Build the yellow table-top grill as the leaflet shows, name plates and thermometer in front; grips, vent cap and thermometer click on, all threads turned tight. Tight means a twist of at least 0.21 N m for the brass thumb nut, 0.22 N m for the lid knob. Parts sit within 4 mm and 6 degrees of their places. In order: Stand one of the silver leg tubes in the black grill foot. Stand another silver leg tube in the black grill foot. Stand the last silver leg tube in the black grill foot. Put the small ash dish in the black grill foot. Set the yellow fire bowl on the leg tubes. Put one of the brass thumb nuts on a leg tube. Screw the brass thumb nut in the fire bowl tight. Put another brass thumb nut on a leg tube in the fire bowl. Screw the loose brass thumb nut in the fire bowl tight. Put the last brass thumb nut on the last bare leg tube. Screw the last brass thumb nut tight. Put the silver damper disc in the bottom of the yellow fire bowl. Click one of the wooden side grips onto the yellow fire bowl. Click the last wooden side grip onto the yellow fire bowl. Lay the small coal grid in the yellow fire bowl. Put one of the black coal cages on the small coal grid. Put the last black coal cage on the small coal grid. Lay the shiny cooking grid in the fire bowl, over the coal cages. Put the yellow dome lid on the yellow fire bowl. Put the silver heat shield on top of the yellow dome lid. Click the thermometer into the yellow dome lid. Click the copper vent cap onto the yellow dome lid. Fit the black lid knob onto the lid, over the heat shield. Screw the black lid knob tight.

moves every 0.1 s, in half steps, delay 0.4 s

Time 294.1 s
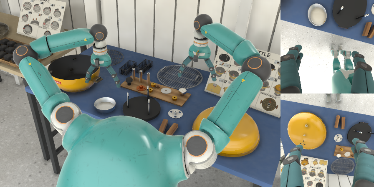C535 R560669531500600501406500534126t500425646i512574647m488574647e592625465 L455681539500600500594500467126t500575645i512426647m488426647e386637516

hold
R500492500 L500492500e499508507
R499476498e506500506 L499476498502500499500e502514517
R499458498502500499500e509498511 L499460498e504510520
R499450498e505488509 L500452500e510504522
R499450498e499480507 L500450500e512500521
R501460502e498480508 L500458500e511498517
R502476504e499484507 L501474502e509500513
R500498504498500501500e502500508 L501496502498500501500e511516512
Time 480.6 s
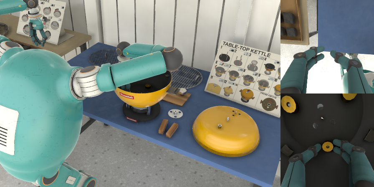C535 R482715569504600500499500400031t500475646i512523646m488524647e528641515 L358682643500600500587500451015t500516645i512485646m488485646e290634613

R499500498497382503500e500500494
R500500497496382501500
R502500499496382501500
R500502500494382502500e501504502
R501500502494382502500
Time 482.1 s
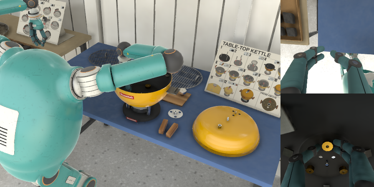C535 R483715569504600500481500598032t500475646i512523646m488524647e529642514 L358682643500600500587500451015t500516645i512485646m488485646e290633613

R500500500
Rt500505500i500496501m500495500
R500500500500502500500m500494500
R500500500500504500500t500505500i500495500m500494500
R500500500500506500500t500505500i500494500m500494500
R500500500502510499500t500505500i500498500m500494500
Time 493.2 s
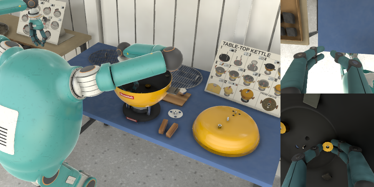C535 R483715569504600500401504516018t500481645i512517647m488516646e528640514 L358682643500600500587500451015t500516645i512485646m488485646e290633613

hold
hold
R500500500500492500500t500508497i500492497m500495498e498492501 Le500502500
R500500500500478500500t500503499i500497499m500498499
R500500500497440500500t500499500i500501500m500501500
R500500503496402501500t500498500i500502500m500502500
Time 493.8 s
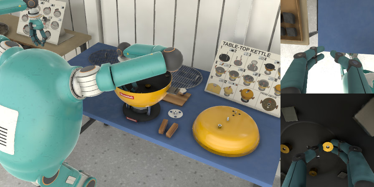C535 R483715569504600500414504552018t500482645i512517647m488517646e528641514 L358682643500600500587500451015t500516645i512485646m488485646e290633613

R498500501496386501500t500497500i500503500m500503500e498498501
R499500498494382500500t500496500i500504500m500504500
R500500500494382500500t500496500i500504500m500505500
R498500501494382502500
R498500501494382502500t500499500e500500500
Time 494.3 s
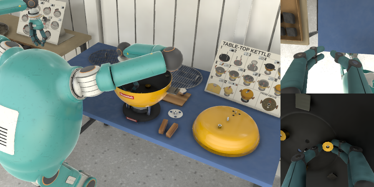C535 R483715569504600500402504522021t500480646i512519647m488518646e528641514 L358682643500600500587500451015t500516645i512485646m488485646e290633613

R497500500496382501500
R499500498496382501500
R499500498496382501500e499496498
R500500500496382501500
R500500500496382501500
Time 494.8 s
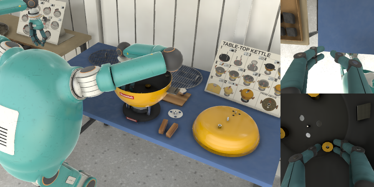C535 R483715569504600500446502416032t500475646i512524647m488524646e528641515 L358682643500600500587500451015t500516645i512485646m488485646e290634613

R500500497494382502500
R500500497494382502500e500500497
R500500500496382501500
R500500500496382501500
R502500499496382501500e502502499
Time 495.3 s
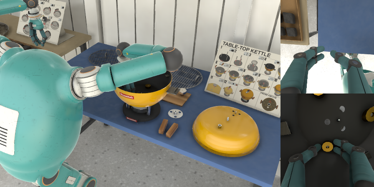C535 R482715569505600500552498415032t500475646i512524647m488524646e528641515 L358682643500600500587500451015t500516645i512485646m488485646e290634613

R502500499496382501500
R502500499496382501500e500500500
R500500500494382502500
R501500502494382502500e501500502
R501500502496382501500
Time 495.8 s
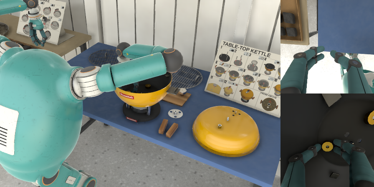C535 R483715569505600500599495509032t500475646i512524647m488524646e529642514 L358682643500600500587500451015t500516645i512485646m488485646e290633613

R500500500496382501500
R502500499496382501500e500498500
R501500502496382501500
R501500502496390501500
R500500500496432501500
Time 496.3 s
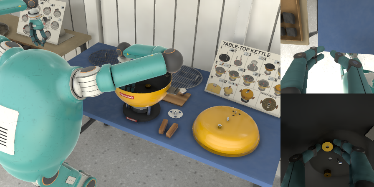C535 R483715569504600500535498594032t500475646i512524647m488524646e529642514 L358682643500600500587500451015t500516645i512485646m488485646e290634613

R500500500497476500500
R500500500500496500500
hold
Rt500505499i500494499m500496500
R500500500500502500500
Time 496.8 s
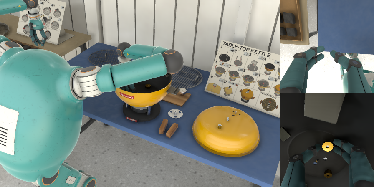C535 R483715569504600500444502583032t500475646i512524647m488524646e529643514 L358682643500600500587500451015t500516645i512485646m488485646e290633613

R500500500500504500500t500505500i500494500m500496500
R500500500500508500500t500504500i500495500m500496500
R500500500500510500500t500499500i500501500m500496500
R500500500500518500500i500501499m500496500
R500500500502532499500m500496500e500494503
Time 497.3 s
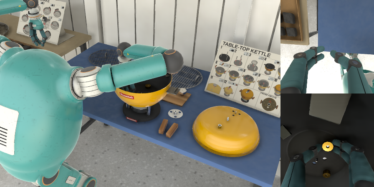C535 R483715569504600500443502582026t500478645i512520647m488522646e529643514 L358682643500600500587500451015t500516645i512485646m488485646e290633613

R500500500503564497500t500505499i500495499m500497499
R499500498504592499500t500515495i500487496m500490496
R499502498504602499500t500523490i500481493m500484493e503496497
R499500498504606499500t500519492i500485495m500487495
R497500500504608499500t500520491i500483494m500485494
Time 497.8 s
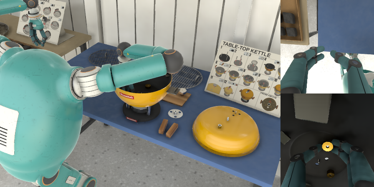C535 R483715569505600500457502590023t500478645i512520646m488517647e529643514 L358682643500600500587500451015t500516645i512485646m488485646e290634613

R497500500504606499500t500523489i500481492m500483493e501498502
R498500501504606499500t500524489i500480492
R498500501504608499500
R498500501506608498500e501498502
R500500503506606498500
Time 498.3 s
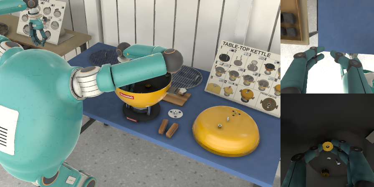C535 R483716569505600500547498588018t500482645i512518646m488515646e529642514 L358682643500600500587500451015t500516645i512485646m488485646e290633613

R500500503504606499500e500496503
R501500502504608499500
R503500503506608498500
R503500503506606498500e500498503
R503500503504606499500
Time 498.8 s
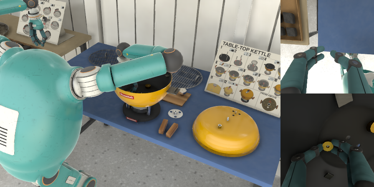C535 R482716568505600500600495507017t500482644i512518646m488515646e528642515 L358682643500600500587500451015t500516645i512485646m488485646e290633613

R504500502503604497500
R504500502503586497500e500496503
R503500500503566497500
R503500500502556499500t500523489i500479491
R504500499502554499500
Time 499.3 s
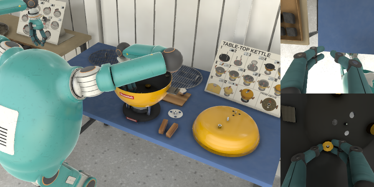C535 R482716569504600500559498419017t500482644i512518646m488515646e528642515 L358682643500600500587500451015t500516645i512485646m488485646e290633613

R504500499502554499500
R504500499502554499500e500496500
R504500499502554499500
R504500499502554499500
R503500497502554499500
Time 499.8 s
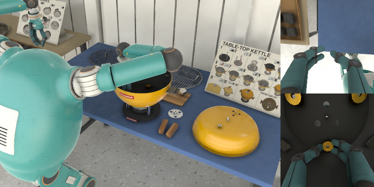C535 R482716569504600500498500400017t500482644i512518646m488515646e528642515 L358682643500600500587500451015t500516645i512485646m488485646e290633613

R503500497502554499500
R503500497502554499500e499494498 Le500502500
R503500497502554499500
R503500497503554497500
R503500497502556499500
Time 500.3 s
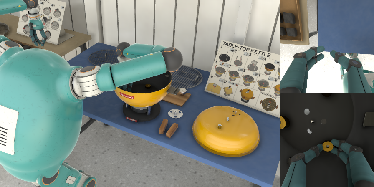C535 R482716570504600500449502414017t500482644i512518646m488515646e528641515 L358682643500600500587500451015t500516645i512485646m488485646e290633613

R503500497502554499500
R503500497502554499500
R502500496502554499500
R502500496502554499500e497492497
R500500497502554499500
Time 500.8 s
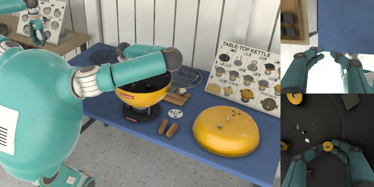C535 R483716570504600500413504450017t500482644i512518646m488515646e528641515 L358682643500600500587500451015t500516645i512485646m488485646e290633613

R500500497502556499500
R500500497502556499500
R500500497502552499500
R500500497502540499500
R500500497500526500500
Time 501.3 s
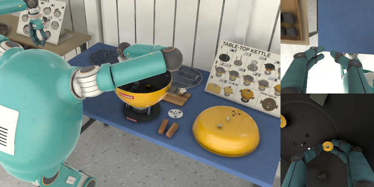C535 R483716569504600500400504498017t500482644i512518646m488515646e528640515 L358682643500600500587500451015t500516645i512485646m488485646e290634613

R500500500500494500500
R499500498
Ri500478491m500486494
hold
hold
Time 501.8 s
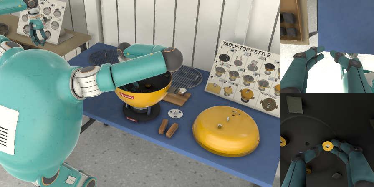C535 R483716570504600501407504537017t500482644i512518646m488514645e528641514 L358682643500600500587500451015t500516645i512485646m488485646e290634613

Rt500517493i500485494m500490496
R499498498t500505498i500495499m500497499
Rt500499500i500501500m500501500
R500496497t500498500i500502500m500502500
R500482497t500497500i500503500m500503500
R499470498t500496500i500504500m500505500
R500468500t500492500i500507500m500511500
R500472500t500494500
R500484500
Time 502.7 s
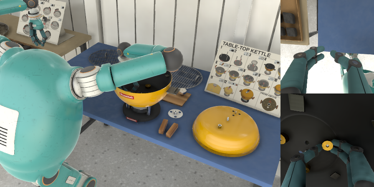C535 R483716570504600501405504532020t500480645i512519646m488515646e528641514 L358682643500600500587500451015t500516645i512485646m488485646e290634613

hold
Ri500501500
hold
R504498499500496500500t500497500i500503500m500502500
R521486497501480502500
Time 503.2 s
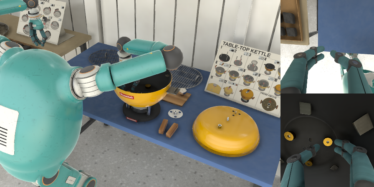C535 R483708569504600501405504532038t500472645i512527646m488527646e528638513 L358682643500600500587500451015t500516645i512485646m488485646e290634613

R540474495504462502500
R562464489507442502500
R579456488508426501500
R583452487507420502500
R580454489507420505500
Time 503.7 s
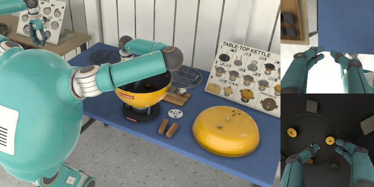C535 R486706569504600502402503521043t500469645i512530646m488529646e528638510 L358682643500600500587499451015t500516645i512485646m488485646e290634613

R580454489507422505500
R583454490507420505500
R585454488508418506500
R587456489506416508500
R589456490504416507500e501492517
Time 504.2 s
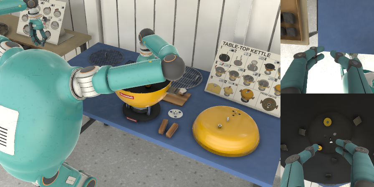C535 R507694566497600509411502455044t500469645i512530646m488530646e527636490 L358682643500600500587499451015t500516645i512485646m488485646e290634613

R590470492502414506500
R592490490502410506500
R590518489499412508500
R583548492498420507500
R566578494498434504500
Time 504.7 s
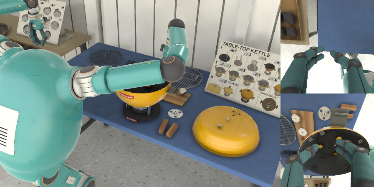C535 R531682562483598507468501405044t500469645i512530646m488530646e526635486 L358682643500600500587500451015t500516645i512485646m488485646e290634613

R539602496498460501500
R514614498
R504618499502496499500
R497614500
R484604503e504522505
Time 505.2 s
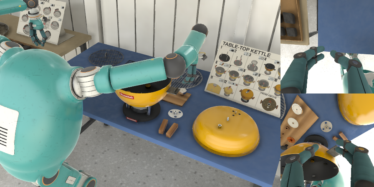C535 R552693560477597491537500407044t500469645i512530646m488530646e529640499 L358682643500600500587500451015t500516645i512485646m488485646e290634613

R475588505
R473560505
R476538502
R488516502
hold
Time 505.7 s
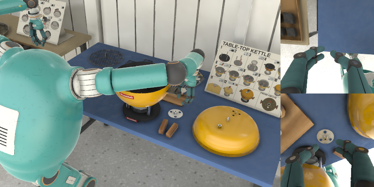C535 R551721559477597490541500409044t500469645i512530646m488530646e530648501 L358682643500600500587500451015t500516645i512485646m488485646e290634613

hold
R495518497t500504500i500495500m500496500
R491536492
R489540493t500504500m500496500
R492532497t500504500i500495500m500496500
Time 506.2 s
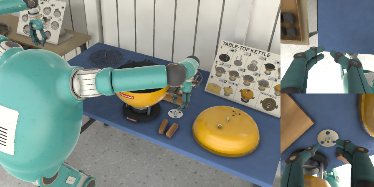C535 R547731561478597491541500409044t500469645i512530646m488530646e531651502 L358682643500600500587500451015t500516645i512485646m488485646e290633613

R496518498t500504500m500496500
Rt500504500i500496500m500496500
Rt500504500i500496500m500496500
Rt500504500i500496500m500496500
Rt500504500i500496500m500496500
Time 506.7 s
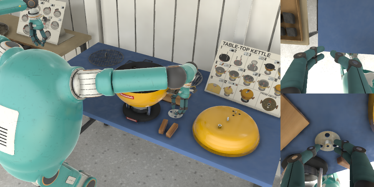C535 R545739559478597490541500409033t500474645i512524646m488525646e531653501 L358682643500600500587500451015t500516645i512485646m488485646e290633613

Rt500504500i500496500m500496500
Rt500504500i500496500m500496500
Rt500504500i500496500m500496500
Rt500504500i500496500m500496500
Rt500504500i500496500m500496500
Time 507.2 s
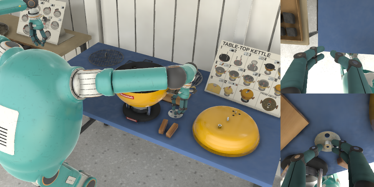C535 R545739559478597491541500409021t500480645i512518646m488519646e531654501 L358682643500600500587500451015t500516645i512485646m488485646e290633613

Rt500499500i500495500m500496500
Rt500501500i500499500m500501500
Rt500505498i500497498m500497499
Rt500511496i500494497m500494498
Rt500513495i500491497m500491497
Ri500491497
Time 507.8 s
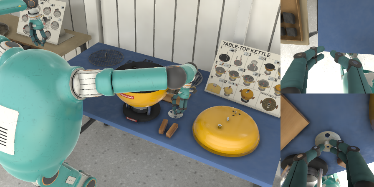C535 R545739559478597491541501409012t500485645i512513647m488514646e531654501 L358682643500600500587500451015t500516645i512485646m488485646e290633613

R502498499i500490497m500492497
R507486499t500511495i500490496
R517472496
R533468493t500511495i500489496
R549466490t500507498i500492497m500499500
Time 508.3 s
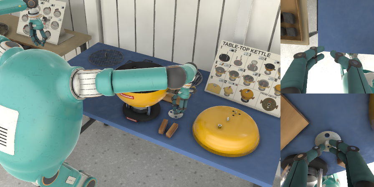C535 R545739559478597491541500409008t500487645i512512646m488512646e531654501 L358682643500600500587500451015t500516645i512485646m488485646e290633613

R558450488
R556430489
R533408493i500491496
R510390499
R500384500
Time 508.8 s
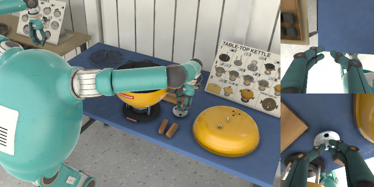C535 R552732558478597491541500409006t500488644i512513647m488510645e531652501 L358682643500600500587500451015t500516645i512485646m488485646e290633613

R500384500t500507497i500490496m500498499
R497384500497496500500t500508497i500489496m500497499e491460508
R486390502498488501500t500510495i500488495m500496498
R450416506500458500500m500495498
R411450507500424500500t500511495i500487495
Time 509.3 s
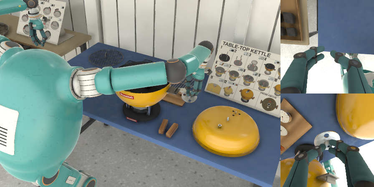C535 R559706556478597491540501409006t500488645i512513647m488510646e530645500 L358682643500600500587500451015t500516645i512485646m488485646e290633613

R390476510500406500500t500510496m500494498
R384492509500400503500
R382506509500398503500
R383520508500400503500e499496508
R397548506498412504500e500498513
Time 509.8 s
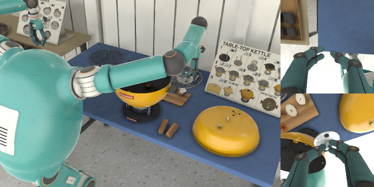C535 R549682557482597484567500425005t500489644i512513647m488510645e528637500 L358682643500600500587500451015t500516645i512485646m488485646e290634613

R413572506498426504500e504512517
R427584504500440503500e505520522
R440582504500450503500
R459566504500466503500
R476546502501480502500
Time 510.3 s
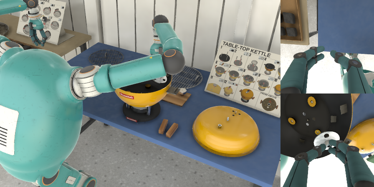C535 R519685559502597475600500507005t500489644i512512647m488510646e528635500 L358682643500600500587500451015t500516645i512485646m488485646e290634613

R490522501
Rt500506498i500489496m500498499
R500500500
hold
R498502501t500507497i500490496
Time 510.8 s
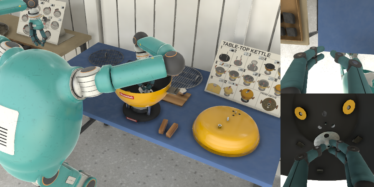C535 R505704560511597477588501547005t500489644i512512647m488510646e529641506 L358682643500600500587500451015t500516645i512485646m488485646e290634613

R490508513498500488500
R482516526496502477500
R478518532494502474500
R478518532494502474500
R481518527495502475500e480500578
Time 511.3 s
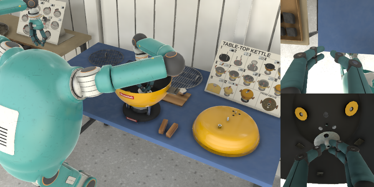C535 R505705560511597478588501547006t500488645i512512647m488510646e529641506 L358682643500600500587500451015t500516645i512485646m488485646e290634613

R484516521496502480500e479488562
R492510512e486494536
R498504504500500497500e497498508
R500500500
hold
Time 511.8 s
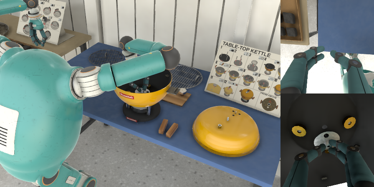C535 R500710568531591473587484546006t500488645i512512647m488510646e526644526 L358682643500600500587500451015t500516645i512485646m488485646e290634613

hold
hold
R500502500
R500506500
R500510500
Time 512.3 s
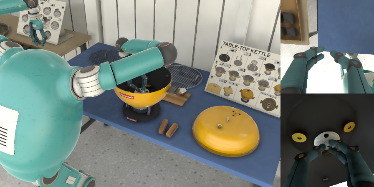C535 R499711569536589472587480546006t500488645i512512647m488510646e525643530 L358682643500600500587500451015t500516645i512485646m488485646e290633613

R500510500
R500510500
R502510499
R502510499
R500510500
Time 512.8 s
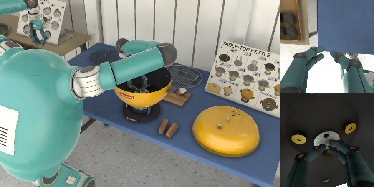C535 R499712570536589472587480546006t500488645i512512647m488510646e525643531 L358682643500600500587500451015t500516645i512485646m488485646e290634613

R500508500i500489495m500499500
R500500500
Rt500509497i500488495m500498500
hold
hold
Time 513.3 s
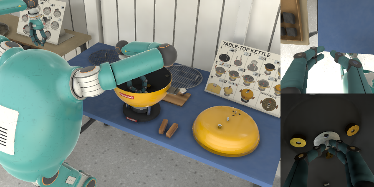C535 R499715569536589472587480546006t500488645i512512647m488510645e525645531 L358682643500600500587500451015t500516645i512485646m488485646e290634613

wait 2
Rt500508496i500489495
R503500500t500504499i500495498m500499500
Rt500499500i500501500m500501500
R502498499t500499500i500502500m500502500
Rt500498500i500503500m500504500
Rt500497500i500504500m500505500
R500498500t500495500i500504500m500506501
R500488500
R500474500t500498500e496480498
